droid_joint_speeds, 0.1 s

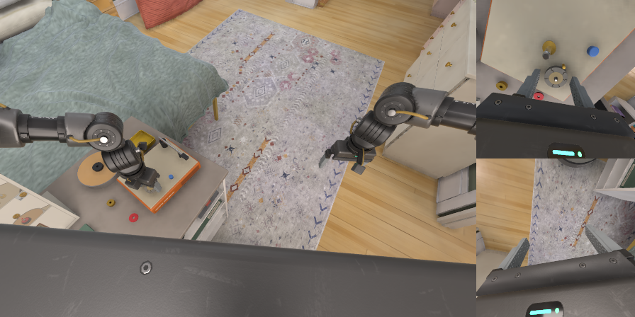R joints 78 44 -102 100 -70 -12 145, 482 -299 136, 1 -1 -100, 0 100 -1, 110. L joints 71 52 -110 115 -63 -25 -43, 376 360 71, 1 0 -100, -22 -98 0, 59. Torso joints 852. Base. Camera 117 37 754, 51 2 -86, 8 -100 2

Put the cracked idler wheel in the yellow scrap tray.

[0.00, -0.01, 0.00, 0.00, 0.00, 0.00, 0.00, 0.00, -0.01, -0.01, 0.00, -0.02, 0.01, 0.00, -0.02, 0.46, 0.000, 0.000, 0.000, 0.00]
